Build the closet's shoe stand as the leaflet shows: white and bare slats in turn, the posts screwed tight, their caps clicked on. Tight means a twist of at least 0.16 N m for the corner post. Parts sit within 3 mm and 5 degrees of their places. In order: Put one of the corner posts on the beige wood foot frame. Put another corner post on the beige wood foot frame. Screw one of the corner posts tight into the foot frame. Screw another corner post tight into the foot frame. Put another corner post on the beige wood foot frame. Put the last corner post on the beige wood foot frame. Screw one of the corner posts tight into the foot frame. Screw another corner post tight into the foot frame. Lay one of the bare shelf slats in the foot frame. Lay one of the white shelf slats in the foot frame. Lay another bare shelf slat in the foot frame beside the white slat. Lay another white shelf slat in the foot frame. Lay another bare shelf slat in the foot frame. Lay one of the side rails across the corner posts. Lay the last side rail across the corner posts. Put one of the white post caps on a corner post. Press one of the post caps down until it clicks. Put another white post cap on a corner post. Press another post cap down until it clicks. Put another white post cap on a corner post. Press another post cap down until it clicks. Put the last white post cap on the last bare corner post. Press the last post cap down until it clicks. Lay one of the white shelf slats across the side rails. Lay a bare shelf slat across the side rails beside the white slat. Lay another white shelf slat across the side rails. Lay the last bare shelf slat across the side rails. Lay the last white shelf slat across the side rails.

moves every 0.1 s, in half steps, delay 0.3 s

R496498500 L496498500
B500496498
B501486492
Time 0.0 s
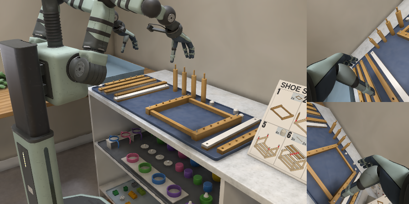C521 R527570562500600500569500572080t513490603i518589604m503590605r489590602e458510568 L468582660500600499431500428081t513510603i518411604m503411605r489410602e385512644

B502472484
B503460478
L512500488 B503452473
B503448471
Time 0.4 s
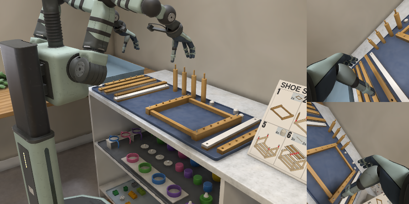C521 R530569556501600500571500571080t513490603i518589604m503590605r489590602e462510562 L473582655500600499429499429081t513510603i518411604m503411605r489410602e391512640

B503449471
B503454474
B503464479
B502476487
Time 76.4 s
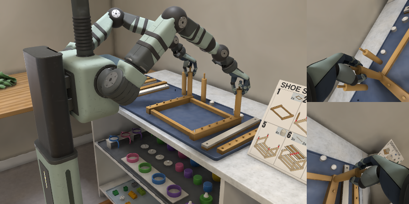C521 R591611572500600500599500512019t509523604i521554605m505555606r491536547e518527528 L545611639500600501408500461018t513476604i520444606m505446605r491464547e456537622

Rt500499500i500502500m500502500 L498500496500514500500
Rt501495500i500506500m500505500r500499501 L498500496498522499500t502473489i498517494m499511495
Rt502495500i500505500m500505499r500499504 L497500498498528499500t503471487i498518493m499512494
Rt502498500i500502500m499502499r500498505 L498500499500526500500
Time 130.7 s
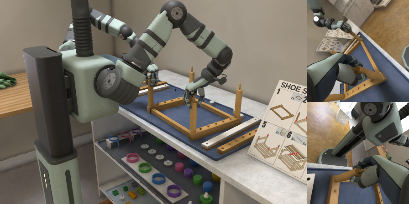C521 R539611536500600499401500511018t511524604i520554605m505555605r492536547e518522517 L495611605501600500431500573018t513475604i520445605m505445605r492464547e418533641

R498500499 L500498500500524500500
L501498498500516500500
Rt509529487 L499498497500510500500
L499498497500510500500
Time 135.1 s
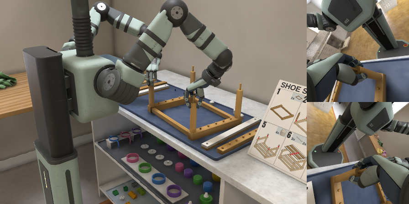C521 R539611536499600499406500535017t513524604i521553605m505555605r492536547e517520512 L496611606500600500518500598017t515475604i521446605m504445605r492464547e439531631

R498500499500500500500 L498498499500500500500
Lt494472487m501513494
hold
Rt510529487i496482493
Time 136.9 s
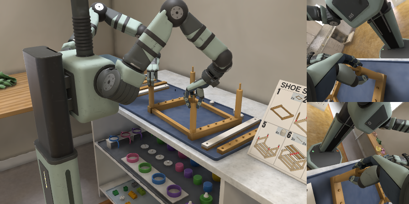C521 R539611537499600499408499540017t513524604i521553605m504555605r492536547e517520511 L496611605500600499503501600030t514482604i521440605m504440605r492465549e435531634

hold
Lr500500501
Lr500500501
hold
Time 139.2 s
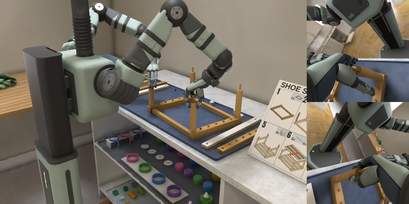C521 R539611536499600499408499540016t520526604i520554606m506556605r492535548e517520511 L496611605500600499503501600081t512510603i517411604m503411605r490410602e435531634

Rt495476498i499519497m498521500r498552529
Rt497487497i499509498m498514499r500534506
Rr501513499
Rr500509498
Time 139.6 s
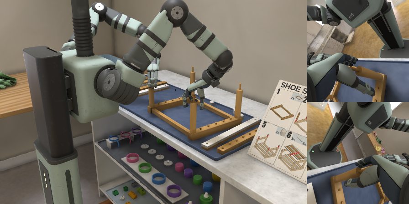C521 R539611536499600499409499541075t514496605i519586605m504582606r489573604e517520511 L496611605499600499503501600081t512510603i517411604m503411605r490410602e435531634

R498498499
R498486499500504500500r500504499 L498494499501494498500
R498466499501512498500 L498486499501486498500
R503448495501520498500 L496478500500478500500
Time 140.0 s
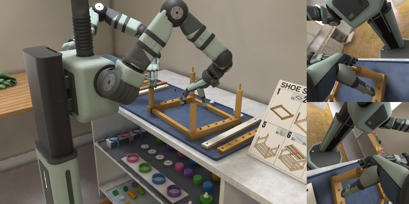C521 R539611536499600499409499541080t513490603i518589604m503589606r489588602e517520511 L496611605500600499503501600081t512510603i517411604m503411605r490410602e435531634

R511438488500528500500 L496470500498470499500
R526440483500532500500 L498466499498466499500
R541450477500534500500r500499500 L498464499498464499500
R553462473500536500500t500503501i500497501m500496500r500495500 L496466502500462500500
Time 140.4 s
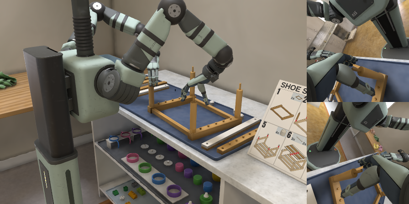C521 R541601535499600500415500553080t512490603i518589604m503589606r489590602e514516502 L496606605500600499487501599081t512510603i517411604m503411605r490410602e429530636

R558472467500536500500t500507501i500493501m500493499r500492500 L497466505500462500500
R566480462500534500500t500510501i500490501m500490500r500490500 L496468507498462499500
R571488460500534500500t500511500i500490500m500490500r500490500 L492470509498464499500
R577496459501536498500t500510500i500490500m500489500r500490500 L493472512498464499500
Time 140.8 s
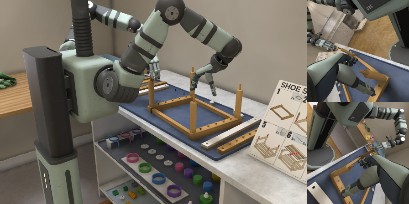C521 R550593531499600500430500572080t513491604i518587605m503587606r490587602e515517489 L496600606500600499463501593081t512510603i517411604m503411605r490410602e420529637

R578504457501534498500t500510500i500490500m500489500r500490500 L492472514501462498500e462502506
R581512456498534499500t500502500i500499500m500499500r500495500 L490474517501462498500e461502503
R581518456498536499500t500511500i500495500m500498500r500495500 L488476521498462499500i500502501
R570534462501532498500t500501500i500499500m500498500r500499500 L486478524498464499500t500497501i500506501m500504500r500504500
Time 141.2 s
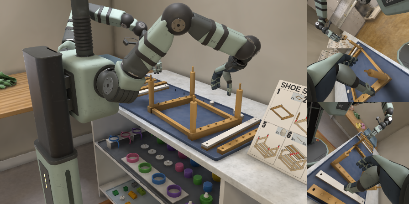C521 R567591522499600501452499587057t513504605i518574606m503574605r490574602e521525480 L495594608501600498439502579081t512510603i517411604m503411605r490410602e411529638

R556552470501524498500t500503500i500496500m500495500r500497500 L487480527500464500500t500493501i500509501m500507500r500507500
R537554480499516497500t500504500i500497500m500498500 L485482530500462500500t500490501i500510500m500510500r500510500
R517544491499508497500t501517497i499491499m500496499 L483486534500462500500t500489500i500507499m500511500r500510500
R501526498t500501500i500499500m500499500 L481486537498464499500t500490500i500506499m500511500r500510500e470510504
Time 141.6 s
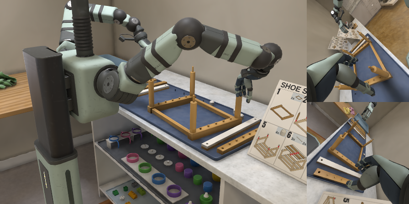C521 R584597513499600501474499597046t513511605i518569606m503570605r490569602e528535475 L493588613503600498419503559081t513509604i517416606m503413605r490413602e403529638

R495510501t500495500m500499500 L479488541498464499500t500490500i500508500m500511500r500511500e473522515
L479490544501462498500t500489500i500510500m500511500r500511500e477528519
L479494548501462498500t500495500i500502500m500501500r500506500e482530520
L477496552500462500500t501485498i500507499m500503499r500504500e482532520
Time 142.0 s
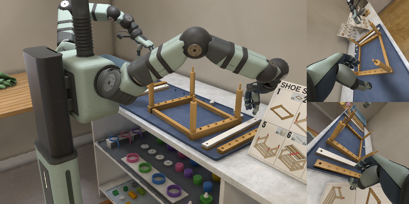C521 R588606511500600501480499598035t513518604i517564605m504567605r490567602e531537476 L490585620503600498406503533057t513496605i517427605m503427605r490425602e395531638

L474496552500462500500t500499500i501502500m500503500e484528516
L475498555500464500500t500501500i500501500m500501500e486524513
L474498557500464500500t500492499i500506500m500504500e487522511
L474498557498462499500t500501500i500501500m500501500e487516506
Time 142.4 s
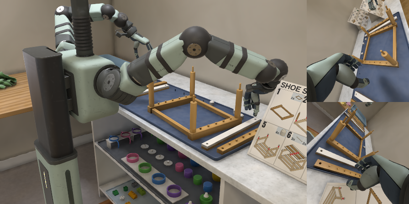C521 R588606511500600501480499598042t513512604i518566606m504567605r490567602e531537476 L485584633504600499400504501035t513482604i517436605m503434605r490434602e391538643

L475498555498462499500t500502500e487510502
L475500555500462500500
L475498555501464498500
L474498557501464498500
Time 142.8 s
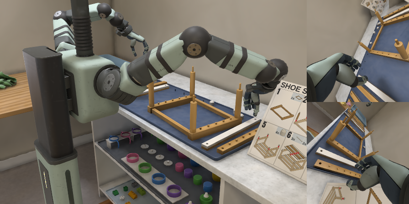C521 R588606511500600501480499598042t513512604i518566606m504567605r490567602e531537476 L480584645504600499404504473034t513483604i518437605m503436605r490435602e387542644

L472500556500462500500
L475498555500462500500
L475498555500462500500
L475500555500464500500
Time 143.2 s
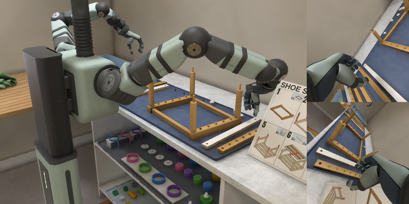C521 R588606511500600501480499598042t513512604i518566606m504567605r490567602e531537476 L474585657505600500415504447037t513485604i518436605m503436605r490435602e385543644

L475498555500464500500
L475498555500462500500
L475498555501462498500
L475500555501462498500
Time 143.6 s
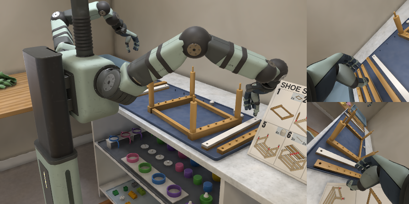C521 R588606511500600501480499598042t513512604i518566606m504567605r490567602e531537476 L469584670505600501433504425037t513485604i518436605m503436605r490435602e386541643

L475502555498462499500
L476504553498464499500e521476491
L478508550500464500500e523472488
L477512547501462498500e529474489
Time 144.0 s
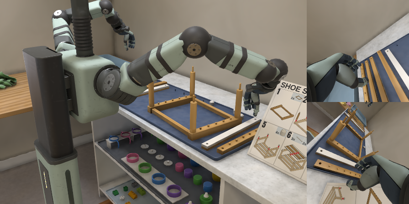C521 R588606511500600501480499598042t513512604i518566606m504567605r490567602e531537476 L465585681505600502455504411037t513485604i518436605m503436605r490435602e389539643

L478518545500462500500e534480494
L480522542500464500500e540480495
L481532540500462500500e543486497
L484540535501462498500e549490498
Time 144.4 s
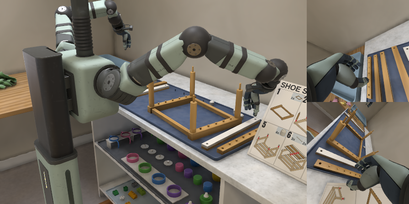C521 R588606511500600501480499598042t513512604i518566606m504567605r490567602e531537476 L460587693505600502485503401037t513485604i518436605m503436605r490435602e395534641

L486546531499462497500e552498502
L488556525498464499500e555508509
L488570521500464500500e561512510
L492584514500464500500e566522513
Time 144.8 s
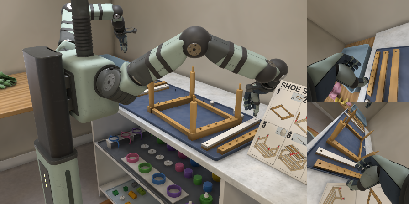C521 R588606511500600501480499598042t513512604i518566606m504567605r490567602e531537476 L456596701504600503514502401037t513485604i518436605m503436605r490435602e405532640

L496596507498462499500
L499602502499464497500
L500600500501466498500
L498582499500472500500
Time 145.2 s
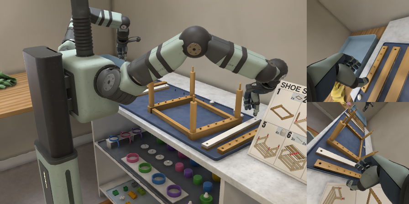C521 R588606511500600501480499598042t513512604i518566606m504567605r490567602e531537476 L455611704503600503538502407037t513485604i518436605m503436605r490435602e418537644

L498558499498482499500
L497532498499490497500
hold
L497500498
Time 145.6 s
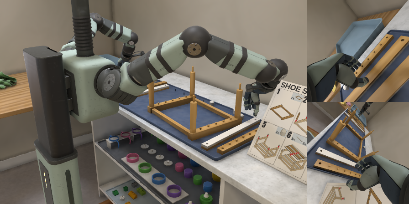C521 R588606512500600501480500598042t513512604i518566606m504567605r490567602e531537476 L455631705502600504558502419037t513485604i518436605m503436605r490435602e428547647

L498498499500500500500
hold
hold
hold
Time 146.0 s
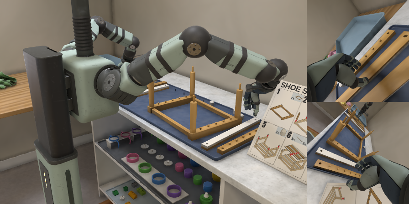C521 R588606511500600501480499598042t513512604i518566606m504567605r490567602e530537476 L455634705503600504561501421037t513485604i518436605m503436605r490435602e429548648

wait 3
R496498500
hold
hold
L497502501
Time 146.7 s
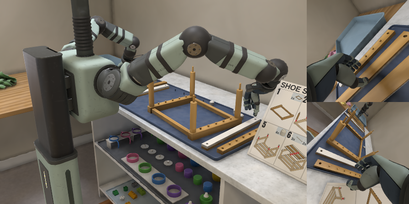C521 R587606511500600501480499598042t513512604i518566606m504567605r490567602e530537476 L455634705503600504561501421037t513485604i518436605m503436605r490435602e429548648

L496512500
L495524501499498502500
L495532501
L497538501t500499500i500502500m500501500r500502500
L497532501t500495500i500505500m500505500r500505500
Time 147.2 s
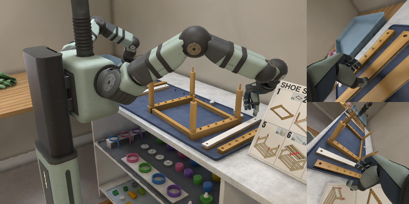C521 R587606511500600501480499598042t513512604i518566606m504567605r490567602e530537476 L455636705503600504561501421037t513485604i518436605m503436605r490435602e430550648

L498522499t500492500i500508500m500508500r500508500
L497512498t500490500i500505500m500510500r500510500
Lt500497500i500499500m500505500r500505500
Lt500496499i500502499m500500499r500501499
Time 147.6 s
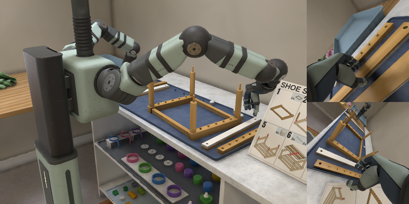C521 R588606512500600501480500598042t513512604i518566606m504567605r490567602e530537476 L454643705502600503561501421032t513483604i518439605m503439605r490438602e431554649

Lt501490498i500506499m500500499r500502499
Lt501485496i500508498m500502498
Lm500503499r500502500
Lt501485496i500508498m500505499
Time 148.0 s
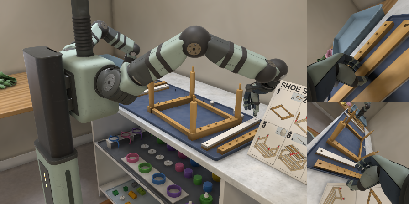C521 R587606511500600501480499598042t513512604i518566606m504567605r490567602e530537476 L454644705502600503561501421026t513480604i518442605m503442605r490442603e431554649

hold
Lr500503499
L498496499t501486497
L498478499
L497458501
L496452500
L497458498
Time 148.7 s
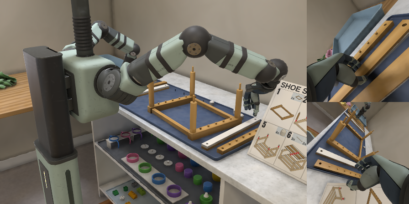C521 R588606512500600501480500598042t513512604i518566606m504567605r490567602e530537476 L454642705502600503561501421026t513480604i518442605m503442605r489442602e431553649

L498474499
hold
hold
Lt499486496
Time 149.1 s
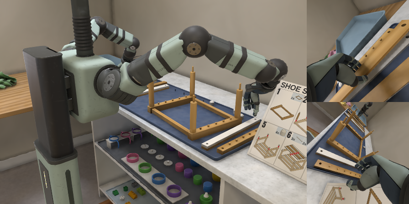C521 R587606511500600501480499598042t513512604i518566606m504567605r490567602e530537476 L454634705502600503561501421026t514480604i518442605m503442605r489443602e429549647

L498496496
L506486482500506500500
L516472468500512500500
L527458446500520500500e498454476
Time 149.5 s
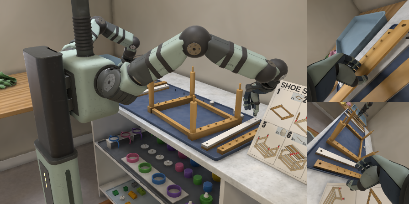C521 R587606512500600501480500598042t513512604i518566606m504567605r490567602e530537476 L454634705502600503561501421026t513480604i518442605m503442605r489443602e429548647

L534450429500526500500
L541446422500530500500e499442462
L542448420497532501500e504442456
L545452418497532501500
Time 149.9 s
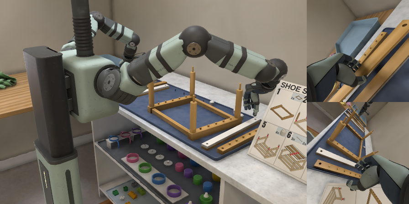C521 R587606512500600501480500598042t513512604i518566606m504567605r490567602e530537476 L460626694503600503549501413026t513480604i518442605m503442605r489442602e427539643

L548458417498534499500
L548464417498536499500
L548470417497536501500
L550476418499536502500
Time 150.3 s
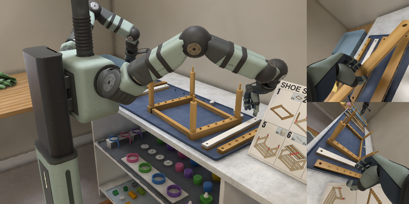C521 R588606511500600501480499598042t513512604i518566606m504567605r490567602e530537476 L471615676503600501526501403026t513480604i518443605m503442605r489442602e427528634

L551480416500536500500
L551484419498536499500
L549488422497536501500
L549494422497538501500e519496483
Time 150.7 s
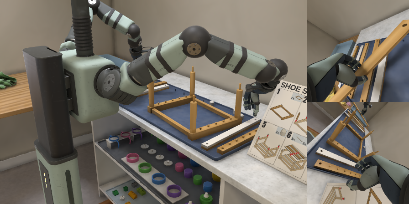C521 R588606511500600501480499598042t513512604i518566606m504567605r490567602e530537476 L483610658503600500499500400026t513480604i518443605m503442605r489442602e429522626

L550496425498536499500
L550500425498536499500
L550502421498536499500
L551504419498536499500
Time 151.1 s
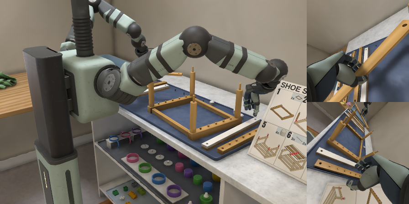C521 R588606511500600501480499598042t513512604i518566606m504567605r490567602e530537476 L495608641503600498471499404026t513480604i518442605m503442605r489442602e433520621

L552504417498538499500
L552506414498536499500
L551510412498534499500
L550514409498532499500
